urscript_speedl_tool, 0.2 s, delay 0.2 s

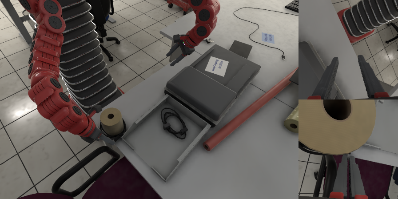R -147 706 304, 46 89 3, 74 -37 -56, 4. L 119 563 676, -44 87 22, -34 -40 85, 44. Camera 730, 2 80 60, 100 -2 0

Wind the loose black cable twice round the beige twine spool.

speedl(in_tool([0.006, 0.001, 0.001, 0.00, 0.00, 0.00]), a=5) # right
rq_move(255) # right
speedl(in_tool([0.000, 0.000, 0.000, 0.00, 0.00, 0.00]), a=5) # left
rq_move(115) # left
